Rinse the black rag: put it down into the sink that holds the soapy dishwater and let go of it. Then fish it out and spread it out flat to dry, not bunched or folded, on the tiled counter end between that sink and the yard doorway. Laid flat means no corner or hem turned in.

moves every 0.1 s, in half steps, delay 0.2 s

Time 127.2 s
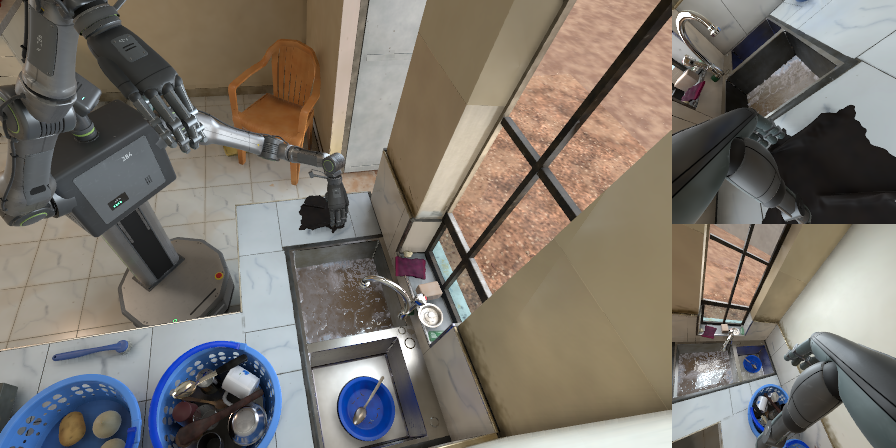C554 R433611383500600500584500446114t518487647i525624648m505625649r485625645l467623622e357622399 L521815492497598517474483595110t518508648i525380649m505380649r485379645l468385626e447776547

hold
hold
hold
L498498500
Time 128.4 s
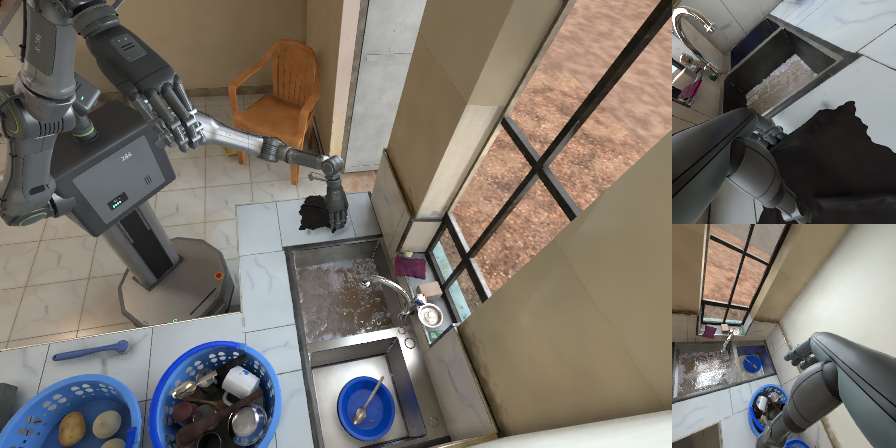C554 R433611383500600500584500446114t518487647i525624648m505625649r485625645l467623622e357622399 L521819491498599516474484595110t518508648i525380649m505382649r485379645l468385626e446778547

L494508498504490502500m500497501
L492508494504482504500
L490508490506472504500
L490508486506466504500m500495501
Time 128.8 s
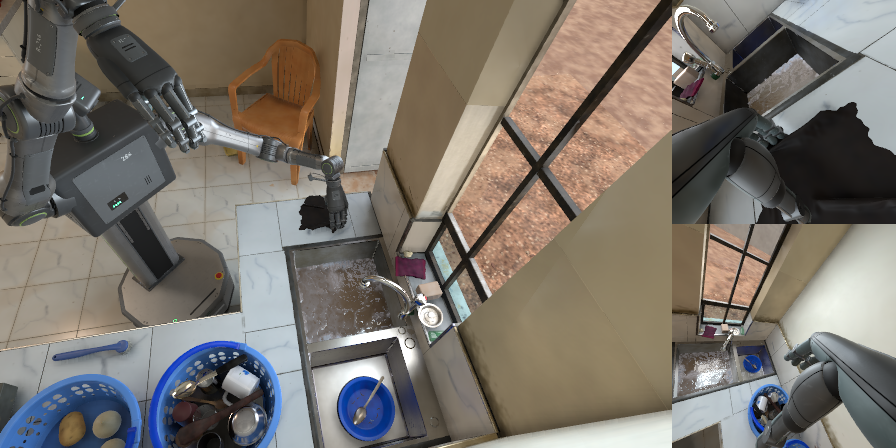C554 R433611383500600500584500446114t518487647i525624648m505625649r485625645l467623622e357622399 L520819491498599516471484594109t518508648i525380649m505382649r485379645l468384626e446778547

L490508484506462504500m499494501
L490508482504460504500
L492508480504460502500m498491500
L492508480504458502500m498490500
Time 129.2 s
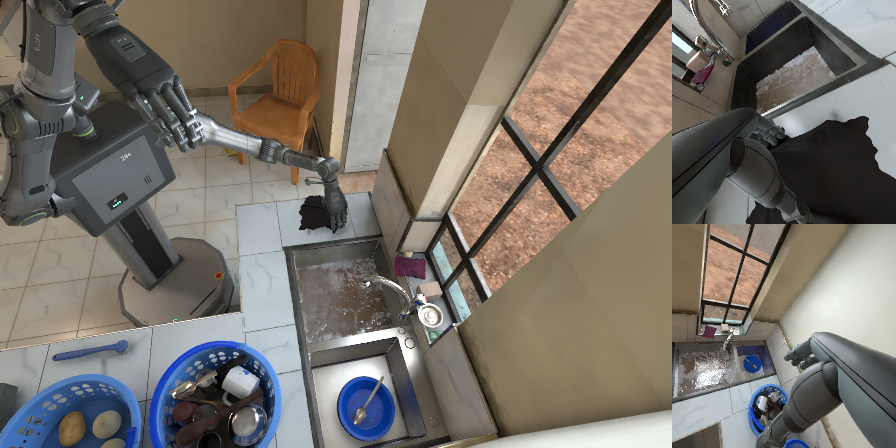C554 R433611383500600500584500446114t518487647i525624648m505625649r485625645l467623622e357622399 L519819489494599516454483587108t518508648i525380649m506385649r485379645l468384626e444780547

L494508480504458502500m498489500
L494508480504458504500m499489500
L496508480504460504500m499488500
L496508480502460504500m499488499
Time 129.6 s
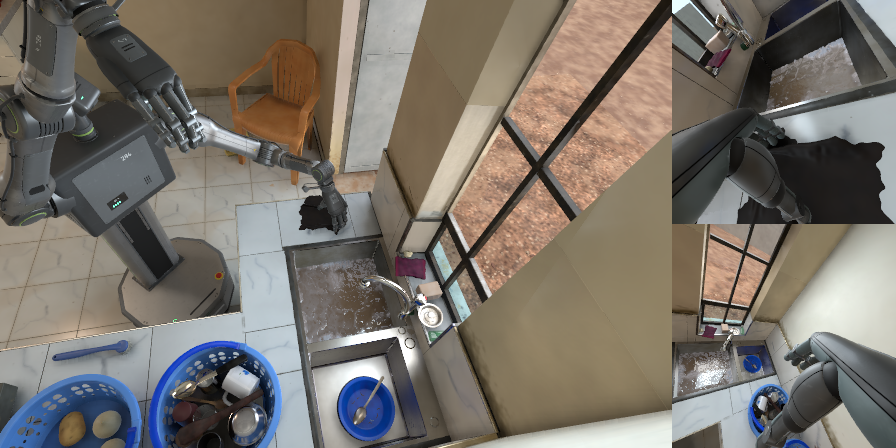C554 R433611383500600500584500446114t518487647i525624648m505625649r485625645l467623622e357622399 L518819485490599514435483574109t518508648i525380649m505383649r485379645l468384626e442783545

L500508480502460502500m499488499
L500508480502460502500m499489499
L500508480504460504500
L500508482504464504500m500491500
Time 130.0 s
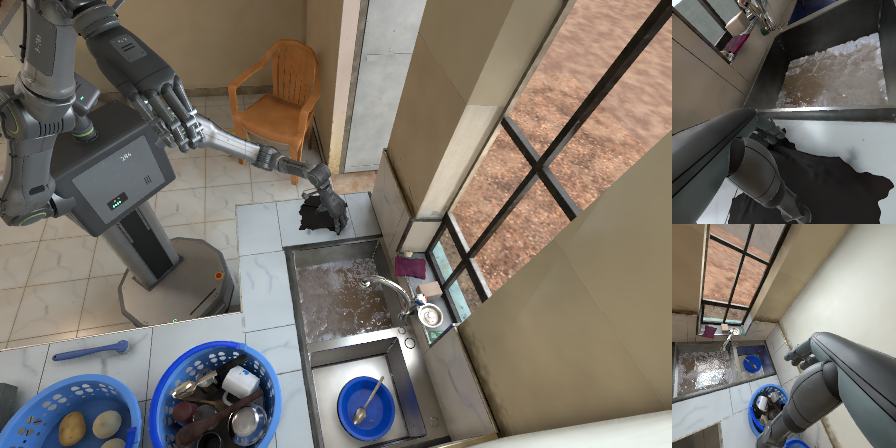C554 R433611383500600500584500446114t518487647i525624648m505625649r485625645l467623622e357622399 L518819481488599511420484557110t518508648i525380649m504380649r485379645l468384626e441786542

L500508486504472504500
L500508490502482504500
L500508494502490504500m500492500
hold
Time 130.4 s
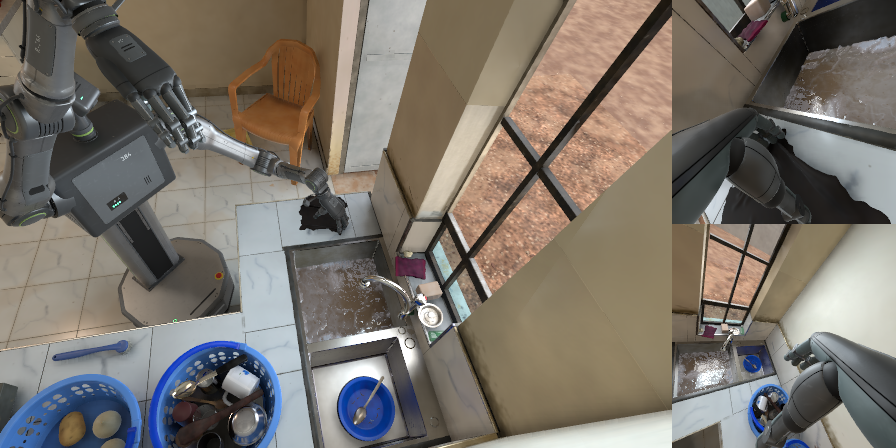C554 R433611383500600500584500446114t518487647i525624648m505625649r485625645l467623622e357622399 L518819478486599509410484541111t518508648i525380649m505379649r485379645l468384626e441789536

hold
hold
hold
L500508498502494506500
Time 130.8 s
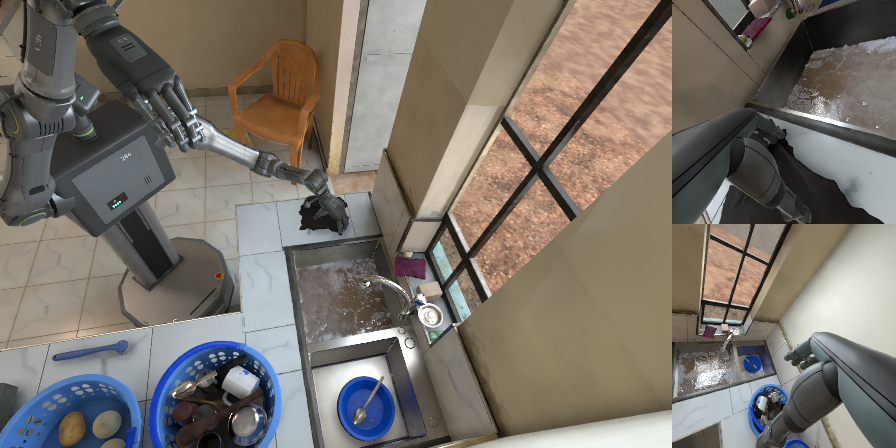C554 R433611383500600500584500446114t518487647i525624648m505625649r485625645l467623622e357622399 L518819478486599509409484538110t518508648i525380649m505380649r485379645l468384626e441790535

L504508494502486506500
L508508490502478504500
L512508486502470504500m499492499
L514508484502466504500
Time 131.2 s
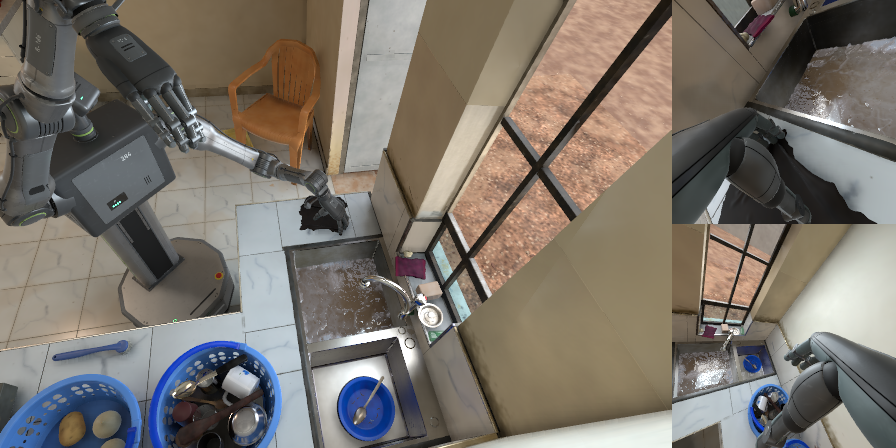C554 R433611383500600500584500446114t518487647i525624648m505625649r485625645l467623622e357622399 L519819477485599508407483534110t518508648i525380649m505380649r485379645l468384626e441790534

L516508484502462504500
L518508484502462504500
L518508486502464504500m499492500
L516508490502470504500
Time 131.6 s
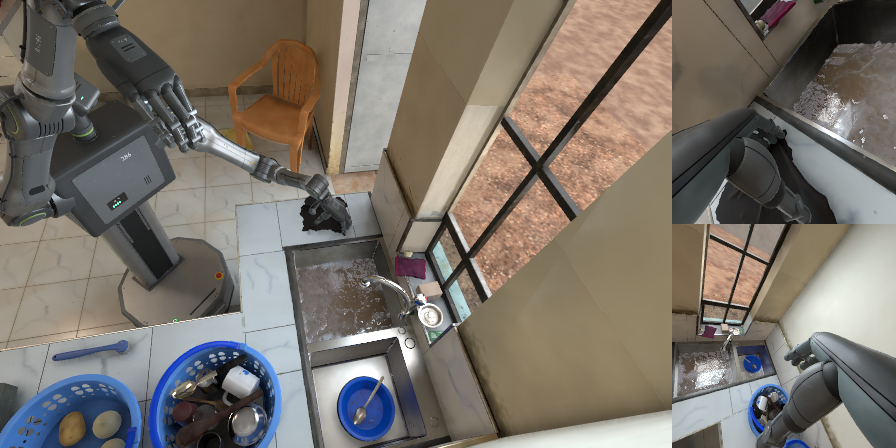C554 R433611383500600500584500446114t518487647i525624648m505625649r485625645l467623622e357622399 L521819474484599505403483516110t518508648i525380649m505380649r485379645l468384626e442790528

L512508492500478504500
L506508496500486504500
hold
hold
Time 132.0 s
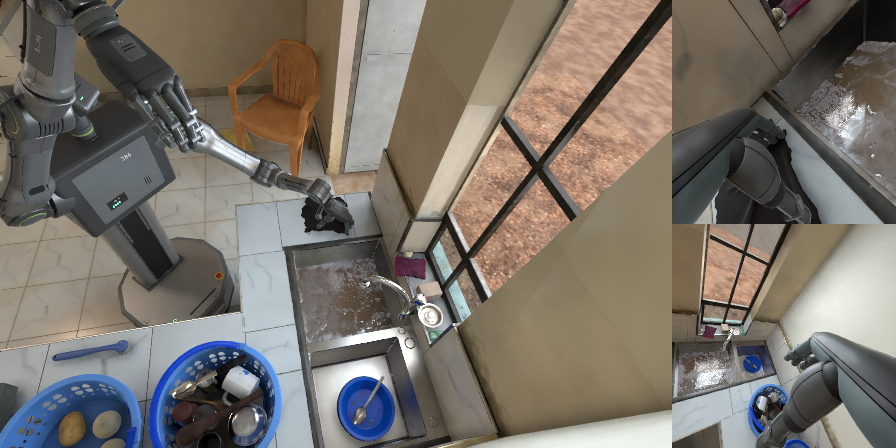C554 R433611383500600500584500446114t518487647i525624648m505625649r485625645l467623622e357622399 L524819472483599503401483500110t518508648i525380649m504381649r485379645l468384626e443790521

Lm500491500
hold
hold
hold
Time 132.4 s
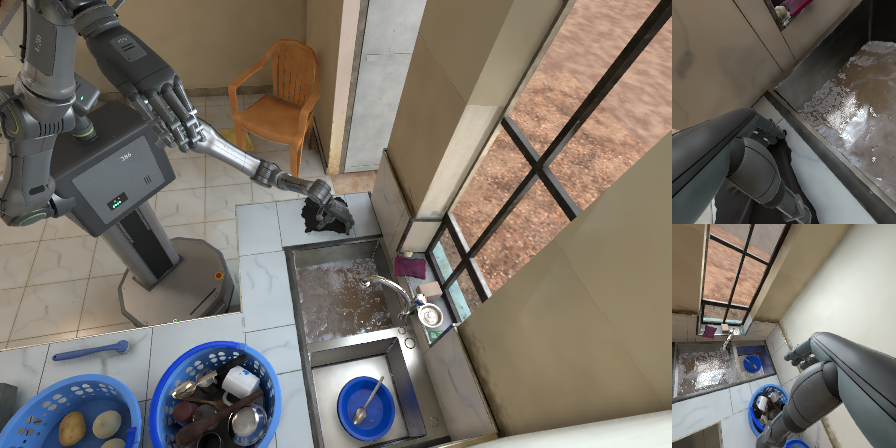C554 R433611383500600500584500446114t518487647i525624648m505625649r485625645l467623622e357622399 L524819472483599503401483498110t518508648i525380649m504381649r485379645l468384626e444790520

L498488500
L498476502m500490500
L500454502
L500432500m500503500
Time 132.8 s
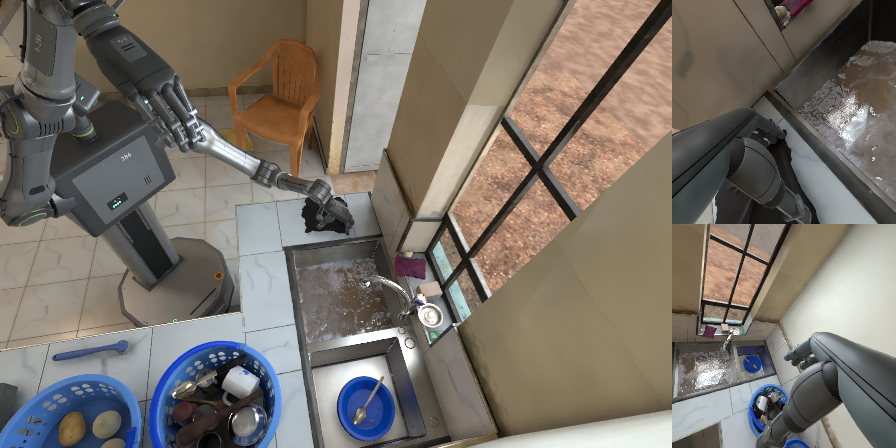C554 R433611383500600500584500446114t518487647i525624648m505625649r485625645l467623622e357622399 L524818472483598503402483497112t518508648i525380649m504376649r485379645l468384626e444789520

L506416498502502500500m500508500
L518414496504506496500m500508500
L544426494510512492500
L570438492514518488500
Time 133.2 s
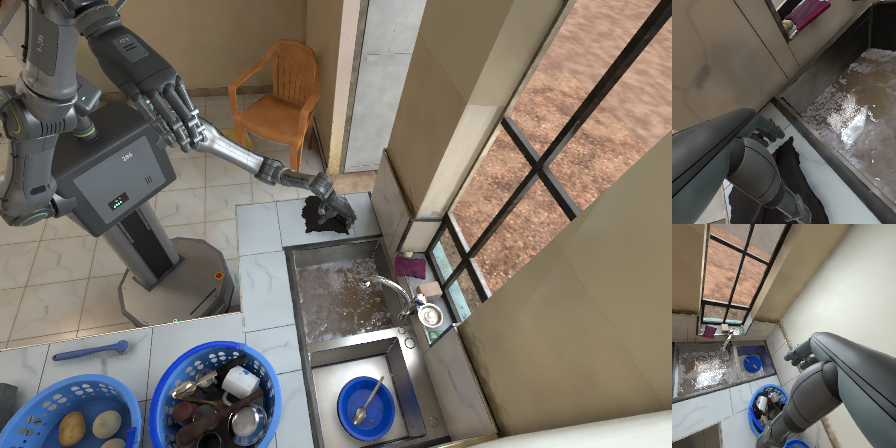C554 R433611383500600500584500446114t518487647i525624648m505625649r485625645l467623622e357622399 L525808472482598503402482498112t518508648i525380649m504378649r485379645l467384626e448785520

L582452490516520486500
L580460492516520486500
L562470492514516486500
L544476494510514488500
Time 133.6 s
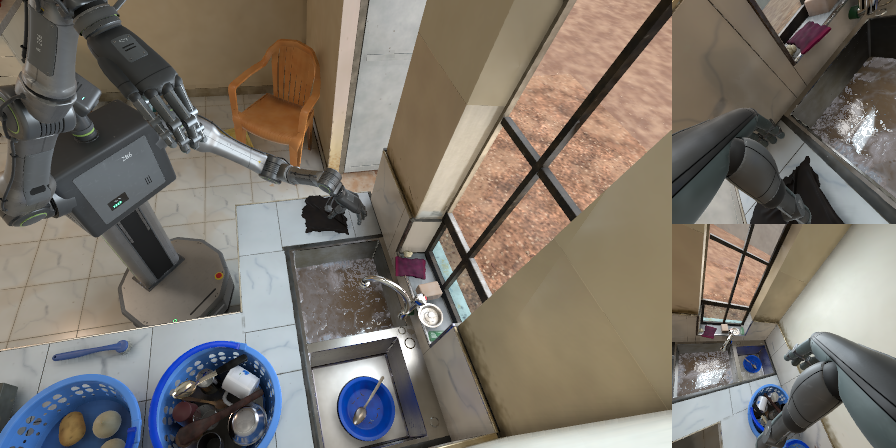C554 R433611383500600500584500446114t518487647i525624648m505625649r485625645l467623622e357622399 L537798471489599512401488506110t518508648i525380649m504380649r485379645l467384626e454777515

L524486496
hold
L502496500
hold
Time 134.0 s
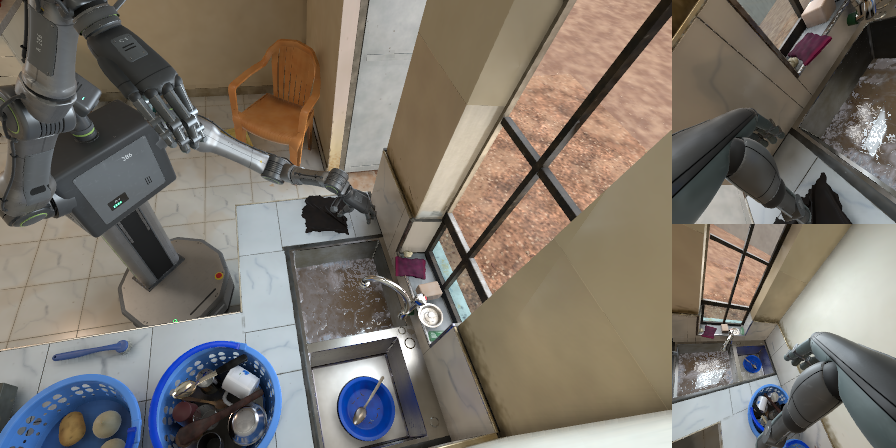C554 R433611383500600500584500446114t518487647i525624648m505625649r485625645l467623622e357622399 L545795471495598518401492513110t518508648i525380649m504380649r485379645l467384626e457772511

hold
L490498504500506500500
L482500510500512502500
L472504520500524504500
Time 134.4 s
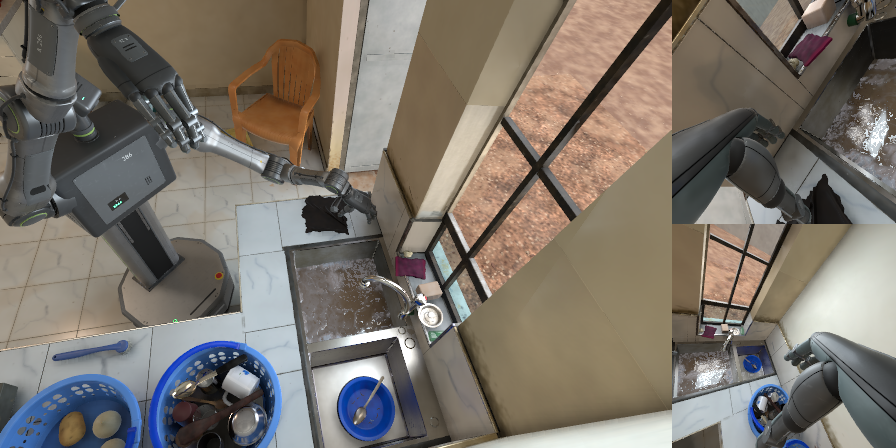C554 R433611383500600500584500446114t518487647i525624648m505625649r485625645l467623622e357622399 L546795471495598518401493513110t518508648i525380649m504380649r485379645l467384626e457772511

L464508526500532506500
L458510532498538506500
L454510534498540506500
L452510536498542508500
